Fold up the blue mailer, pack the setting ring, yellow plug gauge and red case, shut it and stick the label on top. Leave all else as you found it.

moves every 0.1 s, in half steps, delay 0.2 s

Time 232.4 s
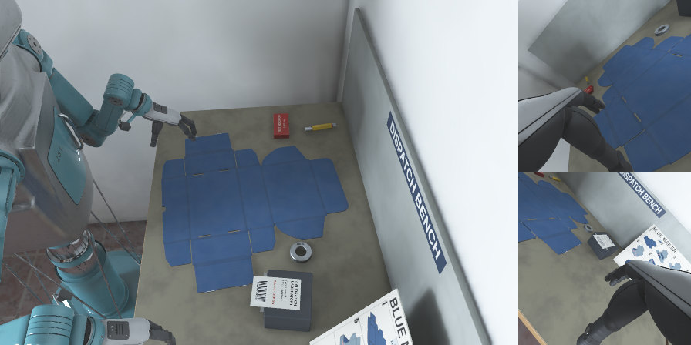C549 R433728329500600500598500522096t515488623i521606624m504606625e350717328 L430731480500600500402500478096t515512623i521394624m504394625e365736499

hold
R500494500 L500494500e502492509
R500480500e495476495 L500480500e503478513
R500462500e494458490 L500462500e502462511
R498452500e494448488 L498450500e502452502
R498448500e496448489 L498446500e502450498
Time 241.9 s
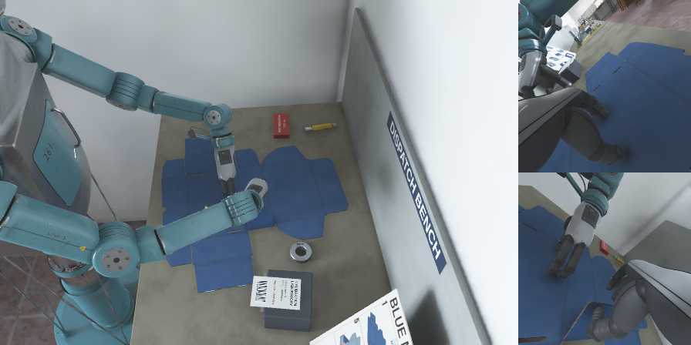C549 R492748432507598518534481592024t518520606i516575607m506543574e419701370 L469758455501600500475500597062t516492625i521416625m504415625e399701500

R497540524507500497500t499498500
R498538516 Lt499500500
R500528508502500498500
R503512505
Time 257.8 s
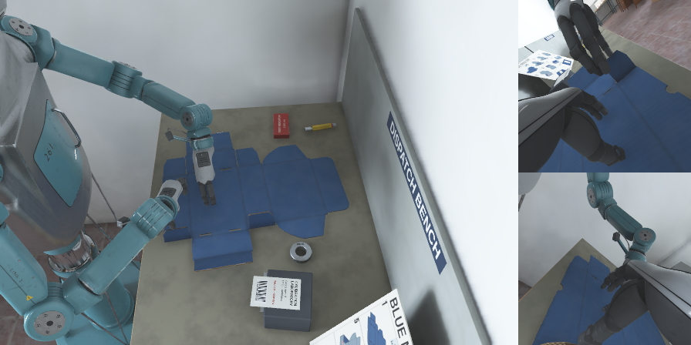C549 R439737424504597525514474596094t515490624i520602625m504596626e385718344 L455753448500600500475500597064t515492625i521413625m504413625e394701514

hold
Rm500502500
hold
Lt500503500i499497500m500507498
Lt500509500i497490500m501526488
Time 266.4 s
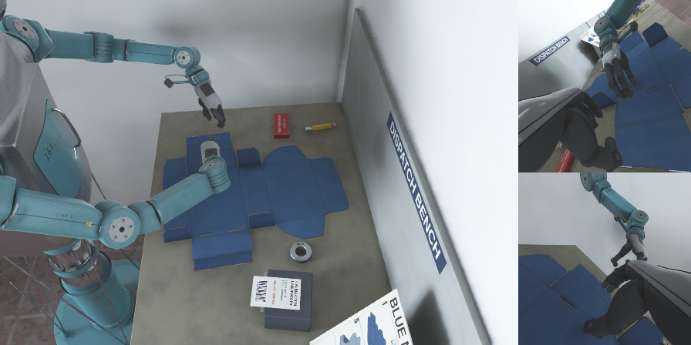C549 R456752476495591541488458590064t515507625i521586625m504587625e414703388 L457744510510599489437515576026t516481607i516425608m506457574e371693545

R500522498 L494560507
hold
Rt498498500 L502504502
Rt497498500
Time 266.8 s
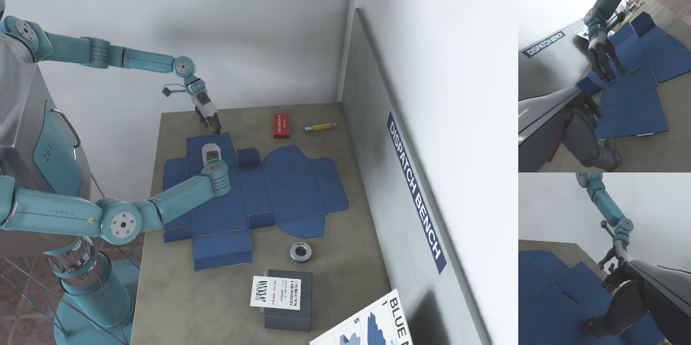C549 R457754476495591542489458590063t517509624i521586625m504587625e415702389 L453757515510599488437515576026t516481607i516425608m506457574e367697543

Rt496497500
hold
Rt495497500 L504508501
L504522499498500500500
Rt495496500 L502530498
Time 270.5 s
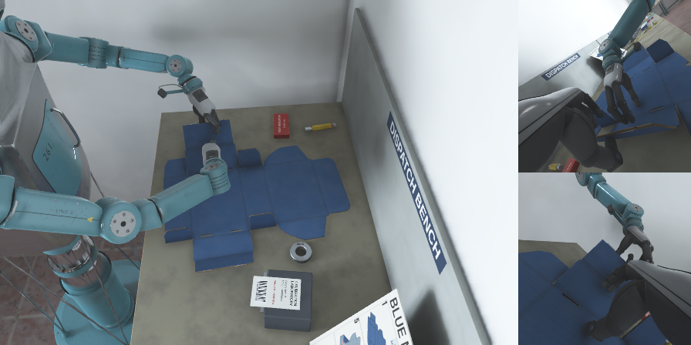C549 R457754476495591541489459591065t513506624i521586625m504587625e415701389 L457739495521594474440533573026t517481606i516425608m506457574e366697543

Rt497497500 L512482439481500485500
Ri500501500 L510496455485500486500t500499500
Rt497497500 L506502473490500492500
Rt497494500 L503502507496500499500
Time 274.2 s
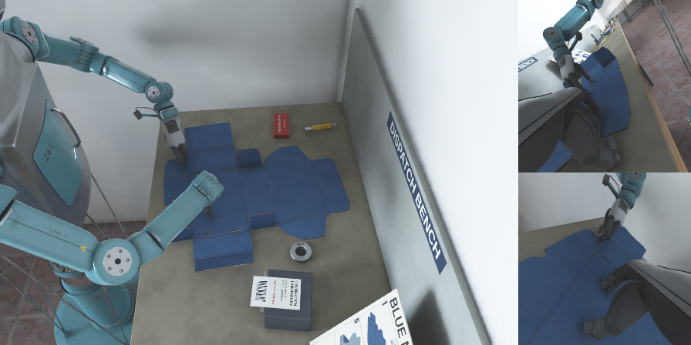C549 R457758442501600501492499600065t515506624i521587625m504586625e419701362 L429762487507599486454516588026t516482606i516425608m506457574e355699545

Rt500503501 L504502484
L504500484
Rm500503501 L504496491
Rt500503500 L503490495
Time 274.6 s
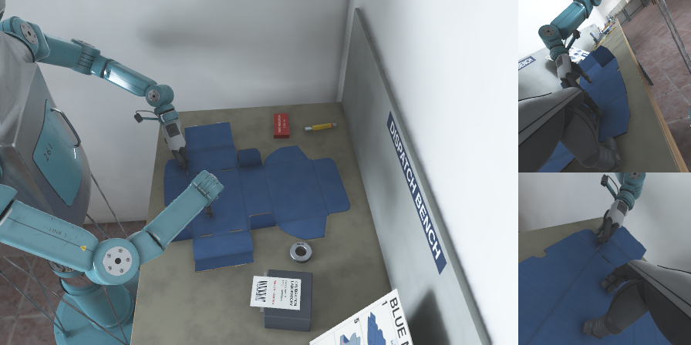C549 R457758442501600500493500600065t515507625i521587625m504586625e419701362 L429763484507599487454515588026t516482606i516425608m506457574e356701543

L503482495
L504474493t501498499
Ri500500501m499504502 L503466486
Rt500504500 L504460480t501497499
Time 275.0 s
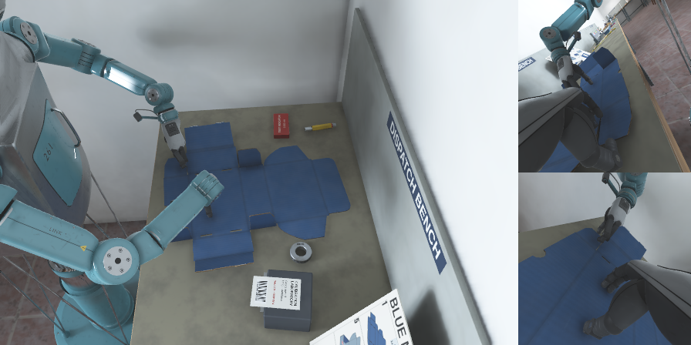C549 R457758442501600500493500600065t515506625i522587625m504586625e419701362 L430760484507599487455515588027t516483607i516425608m506457574e356700544

L507458471
Ri499500500 L508460463
Rm499505501 L510466455t501496499
L510474447
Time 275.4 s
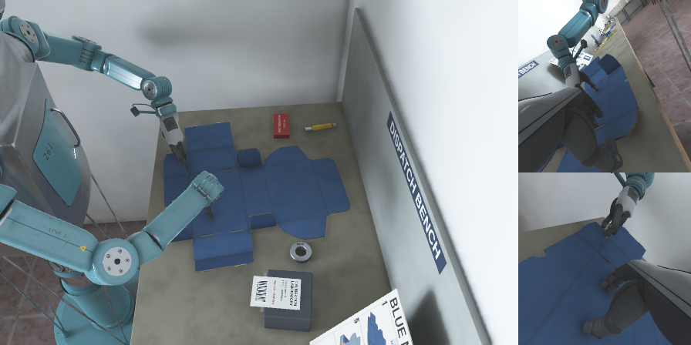C549 R457758442501600501493499600065t515507625i522586626m504586626e419701362 L430751480507599487455515588027t516483607i516425608m506457574e357698545

L511486441496500499500
Rm500505501 L512498439
L511512441494500499500
Ri500500499 L511524443492500498500
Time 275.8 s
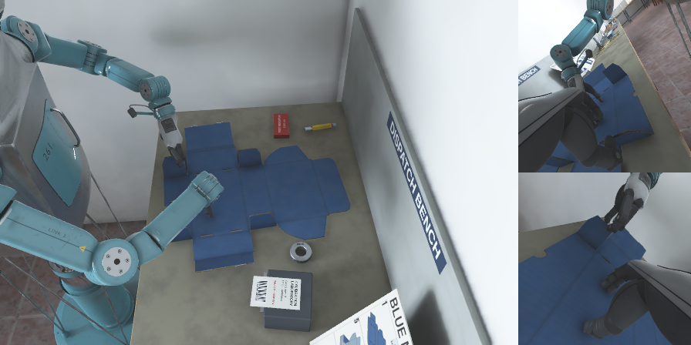C549 R457758442501600501493499600065t515507624i521587626m504586626e419701362 L432745470508599486455516588024t517480605i516425608m506457574e362700542

L510528447493500496500t500502501
L509528453493500496500t499502501
L509534461493500496500
L507540471495500497500
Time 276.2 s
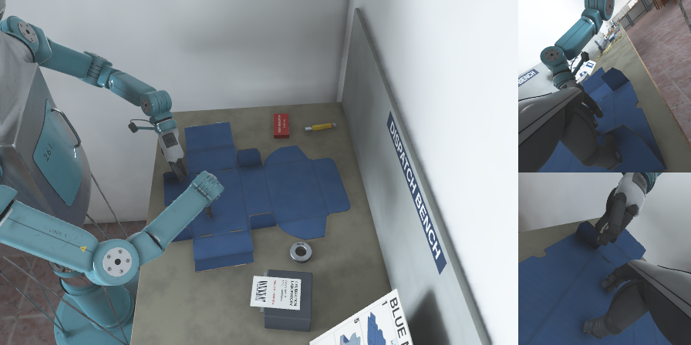C549 R457758442501600501493499600064t515507624i521587625m504587625e419701362 L434749458509598482455520587024t517480606i516425608m506457574e366706534

Rt500503500 L504538480495500497500t500501500
Rm499505501 L503532488
L503520497t500501500
L502508498498500500500
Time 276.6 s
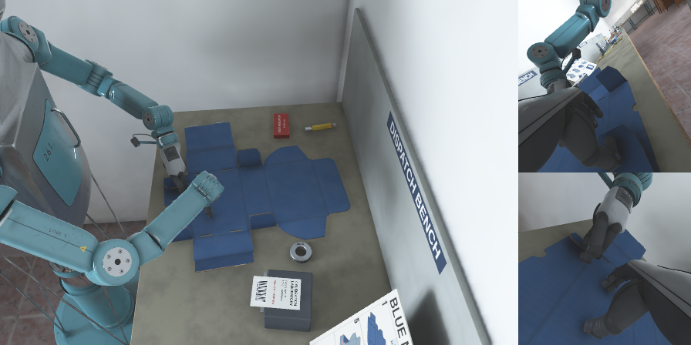C549 R457758442501600501493499600065t515507624i521587625m504587625e419701362 L435756452511597478456525586025t516481606i516425608m506457574e366710529

Lt500501501
hold
R498516498 L501496504
R498500498 L499470514t500501500
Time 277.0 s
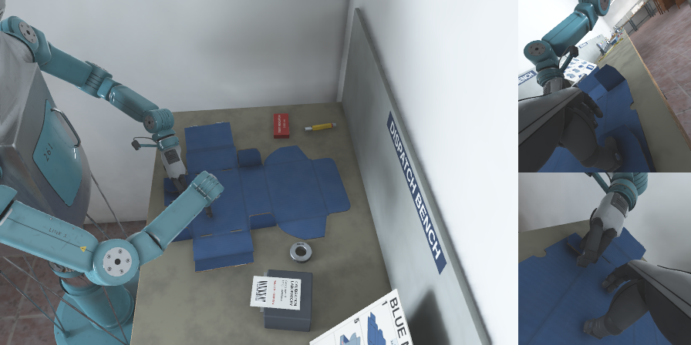C549 R457758442501600501493499600065t515507624i521587625m504587625e419701362 L435758451512597477456526586026t516482607i516425608m506457574e365711528

R496484501 L498438526
R482470514498496502500t500500499m500503500 L496420536502500500500
R472466524498492500500t500498500m500498499 L491418539504502501500t500499500
R470484526498492500500m501496499 L485436540514504501500
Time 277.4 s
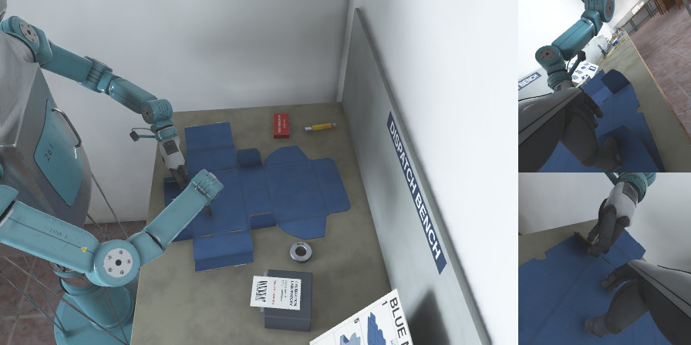C549 R456756442500600500492500600064t515510624i521587625m503591626e419700361 L435749455512597477456526586027t516482607i516425608m506457574e365709531

R477508519498494500500 L481460539526506502500
R488524510t500499500 L478480534533506501500
R495528503m500499500 L477490530534506502500
R498526500 L479498528534506504500
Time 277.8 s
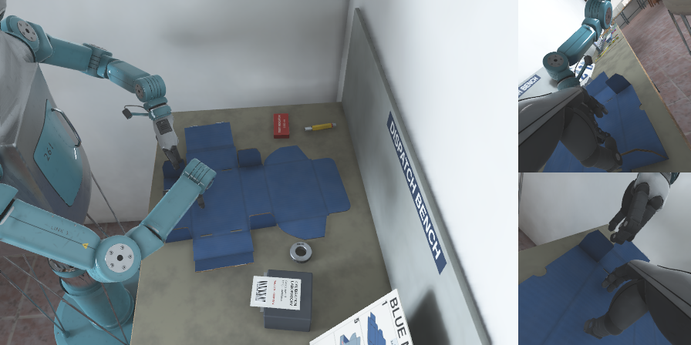C549 R451755447501600498487502599065t515508624i521587625m504588625e420700364 L431737464511599490458514590026t516482607i516425608m506457574e366702539

R500522500 L480502524532508503500
R500520500 L483516521530506503500
R501526496 L486528517526506502500
R501528496i500501501 L492522510
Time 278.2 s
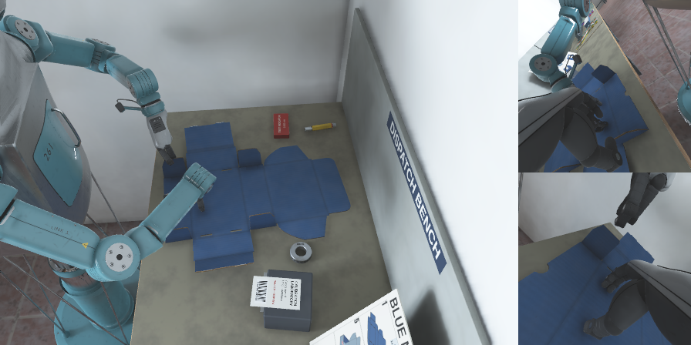C549 R450758448501600499487501599064t515507624i521586625m505586625e418702365 L427737470510599514463491592026t516482607i516425608m506457574e369698541

hold
Ri500502501m499503501 L502502502500500500500
Rm499503501 L504500501
Rt499502500i500503500m499503501 L504504501t500497500i500503500
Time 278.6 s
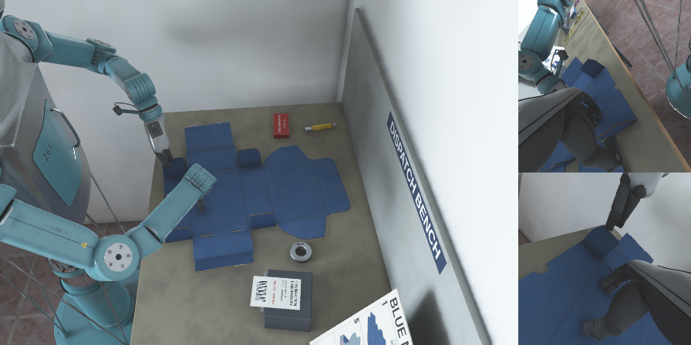C549 R450758448501600501487500599064t516506624i521584625m504585625e418702365 L425740472510597522465483592026t516482607i516425608m506457574e370698540

Ri499504500 L504520501t501495500i501505500
Rm499504501 L504538501i501505500
Rt499503501i499505501 L504550499i500505500
L505550497i500503500
L504534499502500500500t500499500
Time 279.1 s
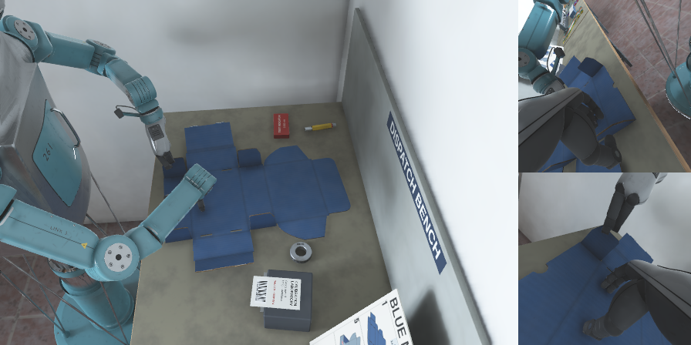C549 R450758448500600501487499599064t515506624i521585625m504585625e418702365 L425744472510597522464483592020t517478607i517429608m506457574e369699540

Rt499503500i499505500m500504501 Lt499501499i500502499
Ri499506500 Lt500497498i501505498m500500498
L502500500t500500499i500501500m500499500
Ri499506499m500503501 Lt500497500i500502500m500500499
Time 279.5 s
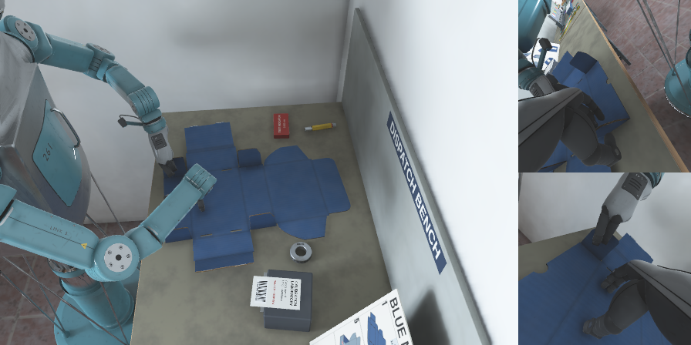C549 R450758448500600501487499599064t516507625i521585626m504587625e418702365 L425751472510597523464482592017t517476607i517432608m506457574e368702538

Lt500497501i500503501m500500501
Ri499506499 Lt501496501
Rt498503500 Lt501496500i501504500
Rt498504500i500501500 Lt501496500i501505500
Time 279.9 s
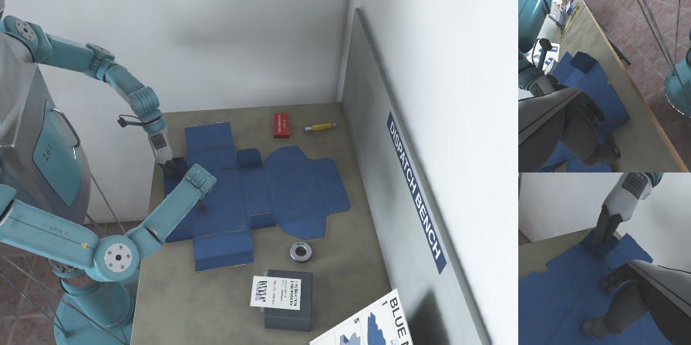C549 R450758448501600500487500599067t516506624i521589625m504586625e418702365 L425751472510597523464482592013t517474606i518435607m506456573e368702538

Li500505500
Ri501498500 Lt500497500i500505500
Lt500497500i501505500
Rt497505500i501497500 Lt500497500i501505500
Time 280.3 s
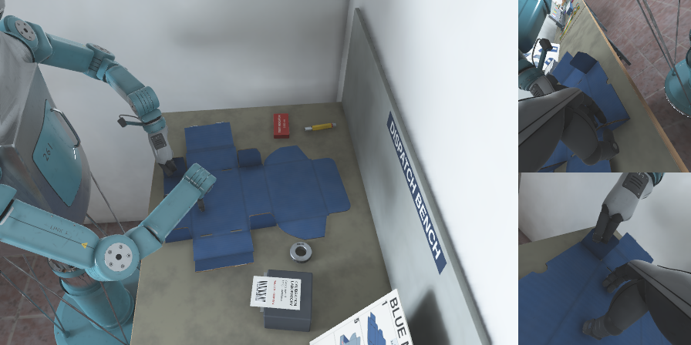C549 R450758448501600500487500599068t516506624i520591625m504586625e418702365 L425751472510597523464482592005t518469606i518441608m506457574e368702538

Ri500497500m500504502 Lt500497500i501505500
Ri500496500 Lt500497500i500504500
Rt497506500i500496501 Lt500500499i500501499
Ri500496501m499505502 Lt500497497i500504497m500500499
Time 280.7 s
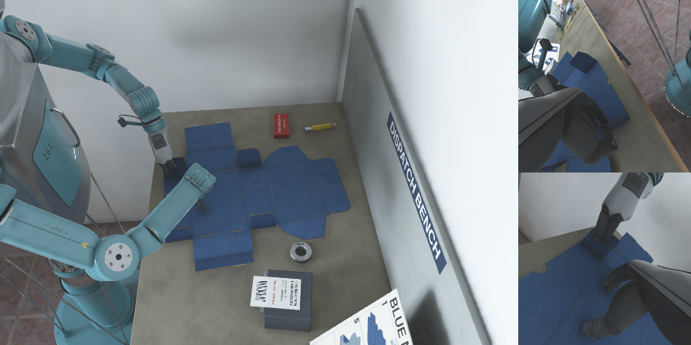C549 R450758448501600500487500599067t516506624i521589625m504586625e418702365 L425751472510597523464482592000t518466607i519446608m506457574e368702538

Lt501493495i501507495m500500497
Rt497506500m499505502 Lt501490495i502509494
Ri500496500 Lt501491496m500500497
Lt501490496i502510495m500500497
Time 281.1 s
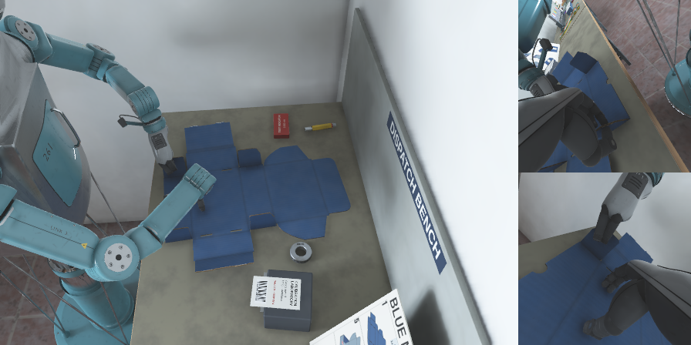C549 R450758448501600501487500599066t515506624i521588625m504586625e418702365 L425751472510597523464482592000t518465606i519447608m506457573e368702538

Ri500495500 Lm500500497
Rm499506502 Lm500500497
Rt497507500 L503500503
L514490503499498504500i502510494m500500497
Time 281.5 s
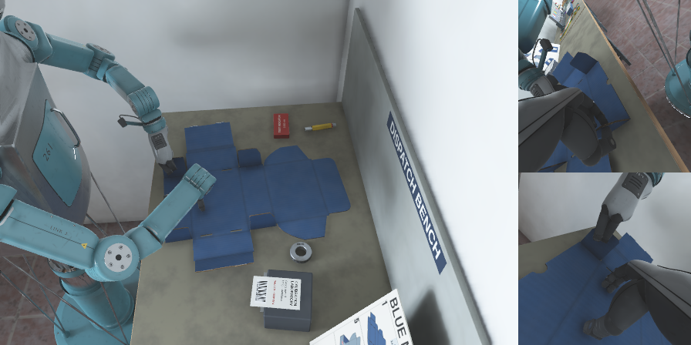C549 R450758448501600501488500599065t515506624i521587625m504586625e418702365 L425751472510597523465482592000t517464606i519447608m506456569e368702538

L526480504499498506500
Ri500496500 L544478504498500508500m500500497
L558480505498500510500
Rt499505500m499506502 L570486508499500512500
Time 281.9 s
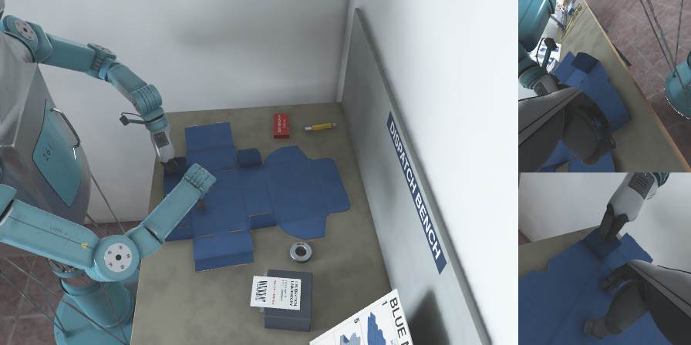C549 R450758448501600500488500599064t514508624i521587625m504586625e418702365 L427749472508597522464482592000t517464606i519447608m506456566e371701537

Rt499504500 L574498510499500512500m500499499
Rm500506502 L573512512499498512500
L571522514499498512500
Rt500503500 L562534514500500510500
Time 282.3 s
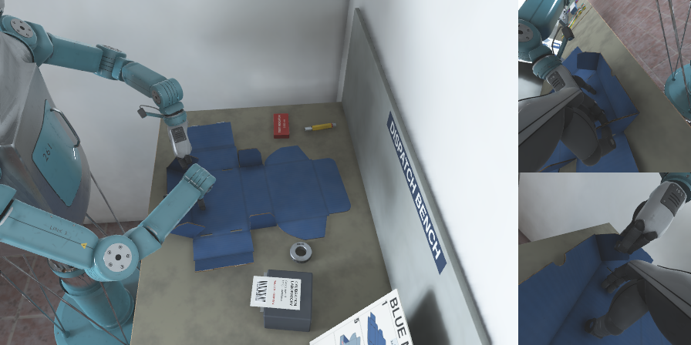C549 R451758448501600501488500599062t514509624i521585625m504587625e418702365 L439746472500598521467480592000t517464606i520448607m506456564e381699533

Ri501498500 L551538511498500510500
Rt500502500 L532528505
Ri500500501
R497528493
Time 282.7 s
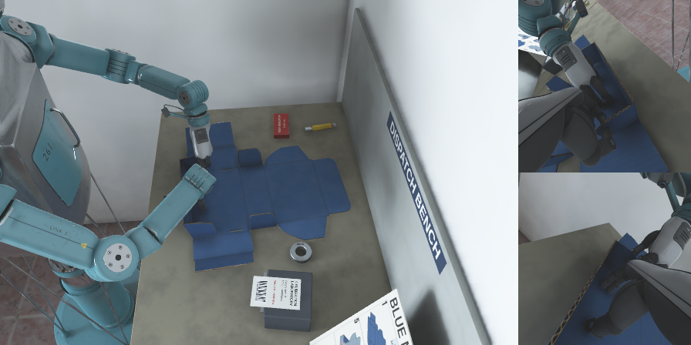C549 R451758448501600501488499599062t514509624i521585625m504587625e418702365 L451751475491598519468479592000t517465606i520449607m506455563e390698525

Rt500501500 L504504501
Ri500501500
Rt500500501i500502500 Lt502490495i501507496
Lt502492496i501505497
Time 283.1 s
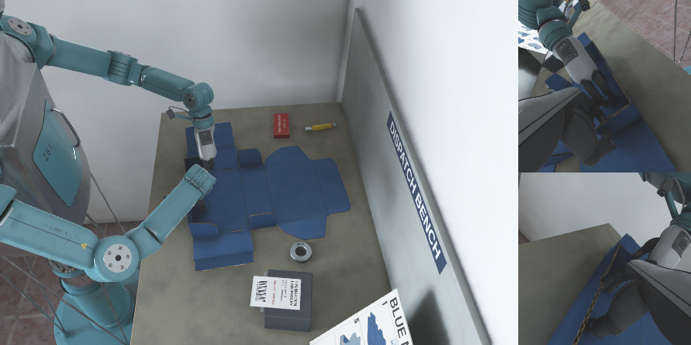C549 R451758448501600501487499599062t514509624i521584626m504587626e418702365 L452753475491598519468479592000t517465606i520449607m506455563e391698524

Rt500499501i500503500 L502500502t500497499i500502499
Rm500505501 L500496502t500501500i500499500
Rt501498500i500504499 L490488498501500496500t500502500
Rm501505501 L486484499t500502500i500498500
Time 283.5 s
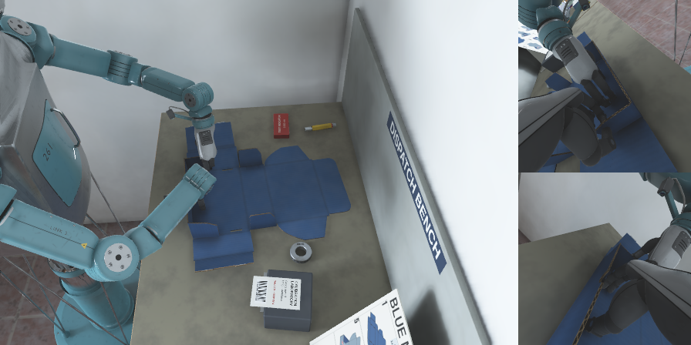C549 R451758448501600501487500599061t515509625i521584626m504587626e418702365 L452752475491598519468479592000t517465607i520449607m506455563e391698524

Rt501497499 L488490497500500498500t500503500i500497500
Ri499500500 Lt500505500i500491501m500500502
Rt500497500 Lt499509499i498482500m500501506
Ri500499500 Lt499509501i497478500m500502507
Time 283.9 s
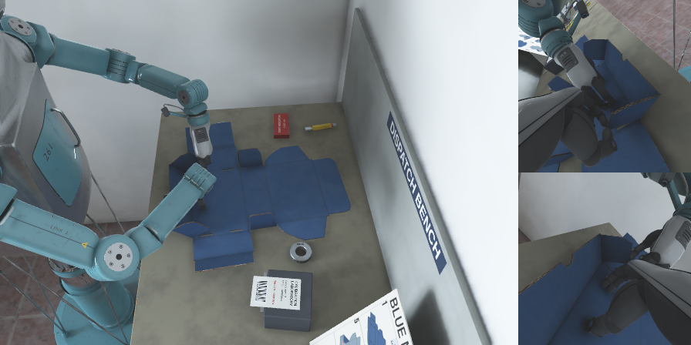C549 R451758448502600500487500599064t515509625i521588625m505587625e418702365 L450750475493598520467479592001t517467607i520448607m506455563e389698527

Rt500496500 Lt500504500i497480500m500501507
Rm499504501 Li497486499m500500505
R497524493t500495500 L497500493502502500500t500503500i498488499
R505504495494500499500 L490476488502502498500t499505500i498488499m500499502
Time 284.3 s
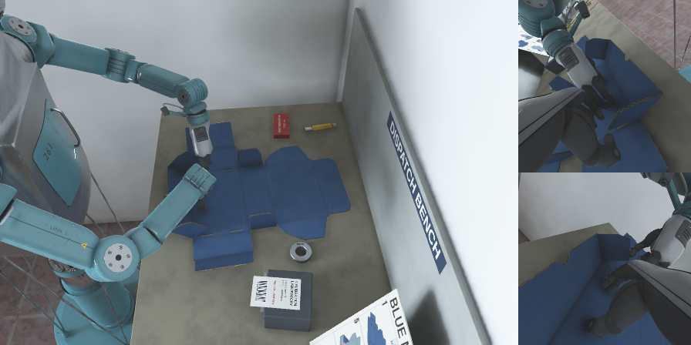C549 R451758448502600501487500599063t515509624i521587625m505587625e418702365 L450749475493598519467480592019t516477607i517429607m506457570e388698527

R517484496495500495500 L481446483501502496500
R543474501498502483500t500499500 L484418488501504496500i499494500m500500501
R566470509502502474500t500502500m499500500 L498408500501504496500t500501500i499498501
R572478508501502469500m500498500 L542436514504502491500i500505501
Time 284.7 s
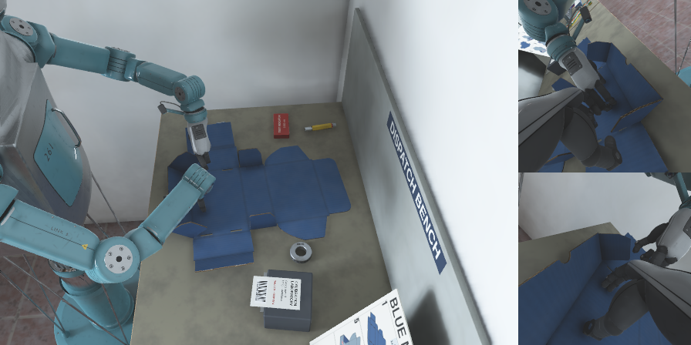C549 R452758447504600500487501599069t515505624i521587625m504590626e418702364 L449744474495598520465480592028t516480607i516417606m506456574e388697529

R573486504503502468500m500496499 L582474520503500486500i501509502
R561502503502500472500 L602502519504500482500i501508501
R547520502502500480500 L608514520504502480500
R524532501501500488500 L608518522504502480500i500502500
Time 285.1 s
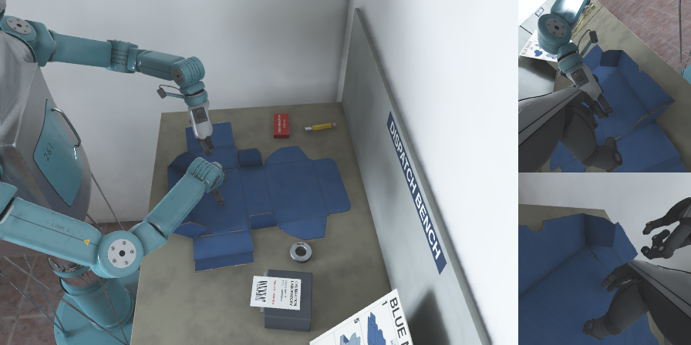C549 R467752448525597501488502599067t515506624i521587625m504589626e421698365 L456731476501598521465481592028t516482607i516420607m506456574e393691529

R508536500 L606522522502500480500
R500534500 L596534518502500480500i500501500
R498532500 L581544514504500484500
R499532496 L551534509502500490500
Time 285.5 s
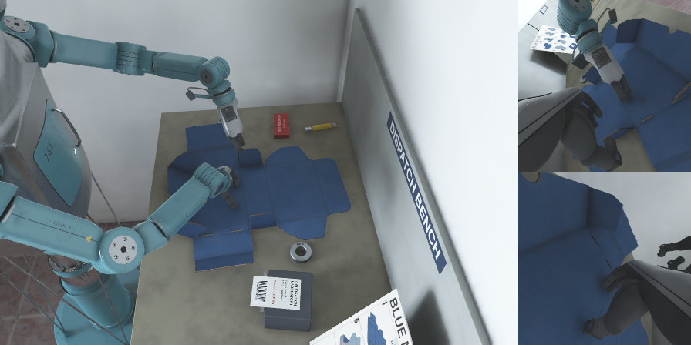C549 R474758449534594502488502599065t515506624i521587625m504587625e421699368 L480734480514596523463483592026t516481607i516424608m506456574e402688520

Ri501503501 L521518505
Ri502504502
hold
Ri503506501
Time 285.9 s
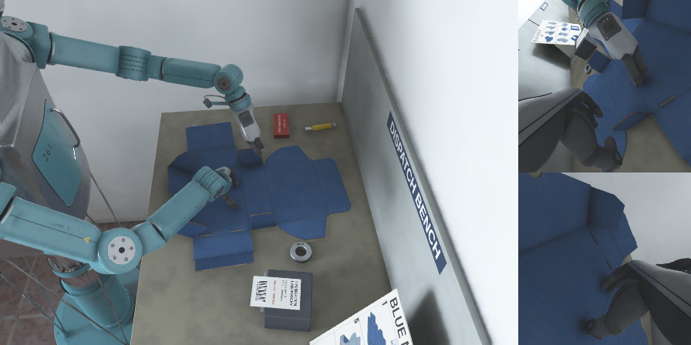C549 R474758449535594505488499599064t515506624i520584624m504587625e420700368 L491740482521595524462485591026t516481607i516425608m506456574e407686512

Ri503507501
L505504503
Ri503507501
Ri503508500
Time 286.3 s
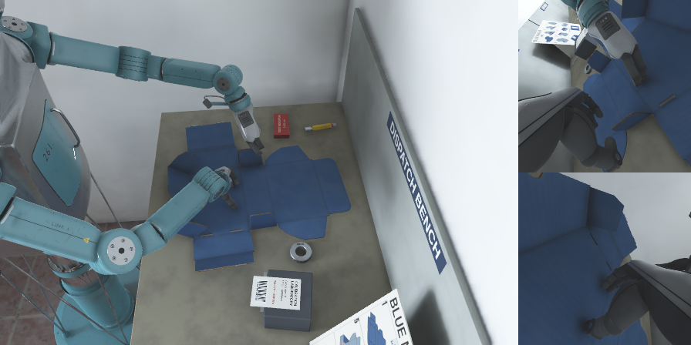C549 R474758449535594506488498599064t515507624i520584625m504587625e420700368 L491740482521595524462485591026t516481607i516425608m506456574e406686512

hold
Ri503509500
hold
Ri503510500 L504514501t501495500i501505500
Ri504510500 L508532502
L508546502500502500500i501505500
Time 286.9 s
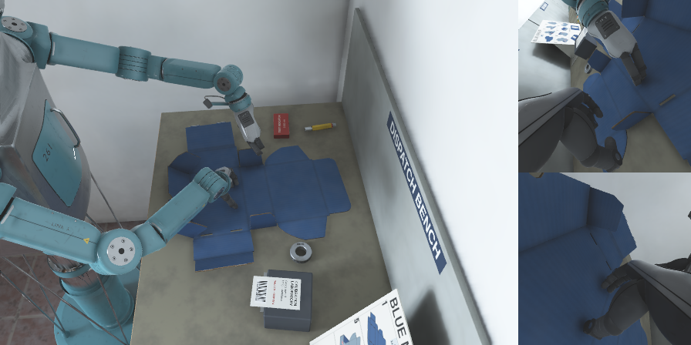C549 R474758449535594506488498599064t515507624i521584625m504587625e420700368 L491740482521595524462485591026t516481607i516425608m506456574e406686512

Ri504510500 L506552501i500503500
Ri504511500 L502544500i500502500
L502524500t500498500
Lt500499499i501503499m500500499
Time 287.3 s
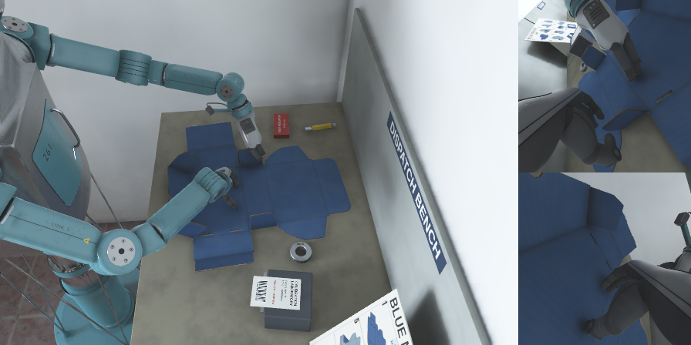C549 R474758449535594506488498599064t515507624i521585625m504587625e420700368 L492748482522595524463485592018t517476607i517431608m506456574e407687508

Ri503511500 Lt500499500i500501500m499500500
Ri503512500 Lt500499499i500502499m500500499
Lt500499500i499499500m500500501
hold
Li500499501
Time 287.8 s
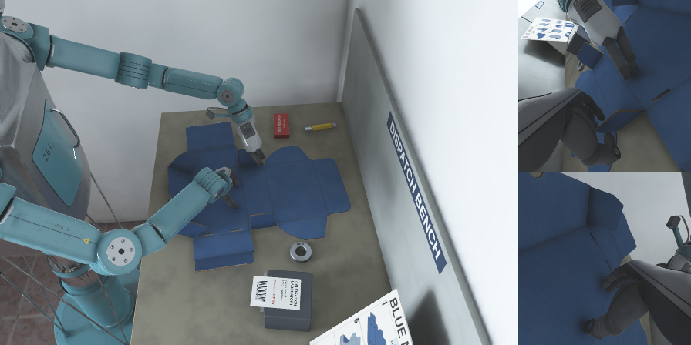C549 R474758449535594506488498599065t515507624i521585626m504587625e420700368 L491751482522594524463485592014t517474606i517433607m506457574e407688506

Ri503512499 L503502505
hold
Ri503513499
hold
Lt500498500i500503500
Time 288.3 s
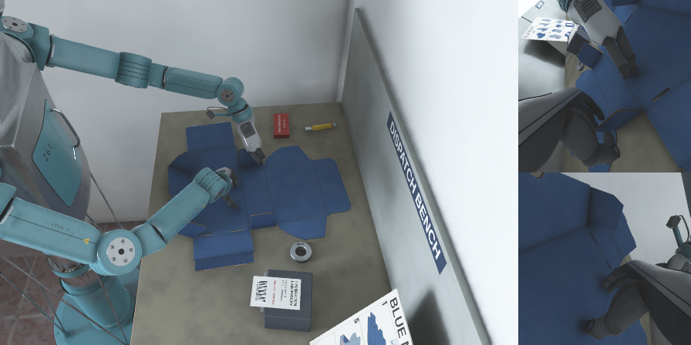C549 R474758449535594506488498599065t515507624i521586625m504587625e420700368 L491751482522594524463485592014t517474606i517432608m506457575e407688507

Lt501495500i501505500
Li501505500
Ri503513499 Li500505500
Li500505500
Lt500499500i500505500
Ri503513499 Lt500498500i501505500
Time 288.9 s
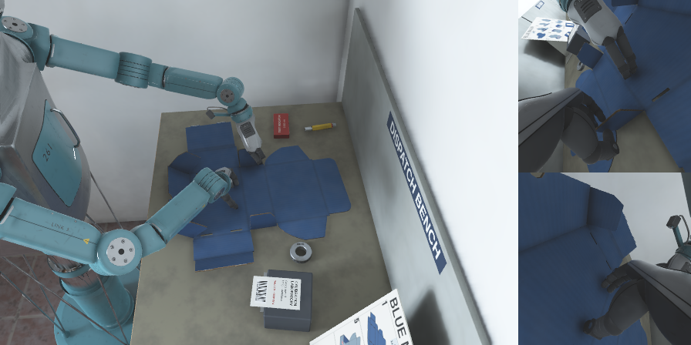C549 R474758449535594506488498599065t515507624i521586625m504587625e420700368 L491751482522594524463485592007t518469606i518437608m506457575e407688507

Lt500497500i501505500
Lt500496500i501505500
Ri503514499 Lt500496500i501505499
Li500504499
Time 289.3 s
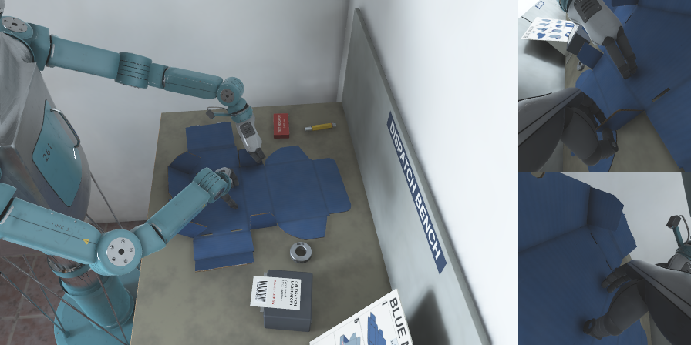C549 R474758449535594506488498599065t515507624i521586625m504587625e420700368 L491751482522594524463485592002t518467606i519443608m506457575e407688507

Lt500501499i500501499m500500499
Lt500497497i500504497m500500498
Lt501493495i502507495m500500497
Lt501491495i502508495m500500497
Lt501491496i501509496m500500497
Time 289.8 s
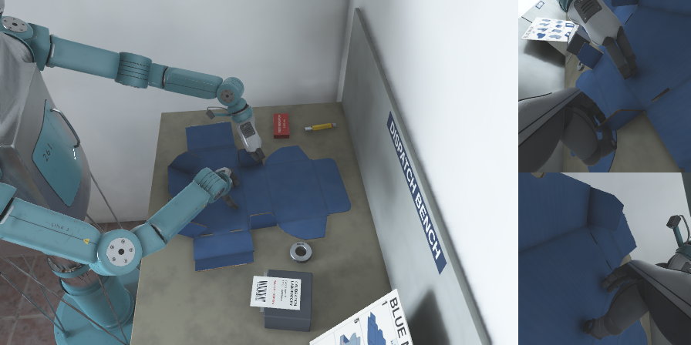C549 R474758449535594506488498599065t515507624i521587625m504587625e420700368 L491751482522594524463485592000t518465606i519447608m506456574e407688507

Ri504511499 Lt501491496m500500497
L502504502m500500497
Ri504509500 Lt501490495m500500497
Ri504508500 Li498507495m500500497
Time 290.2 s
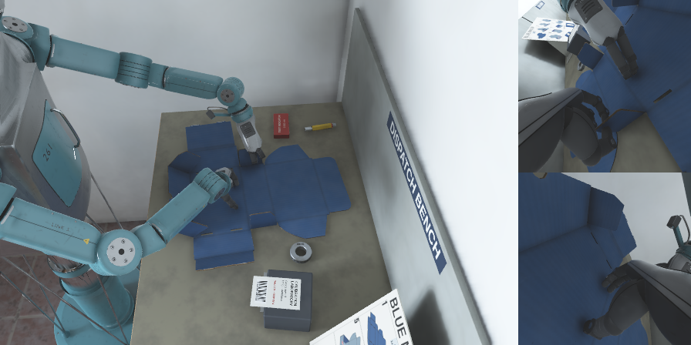C549 R474758449535594506488498599067t515507624i521590625m504587625e420700368 L492750482522595524463485592000t518464606i523449607m506456570e407688507

Ri504507500 L499504504500500500500
Ri504506500 L492494500501500494500m500500497
L482484496503500488500
Ri503503500 L465478492504500482500
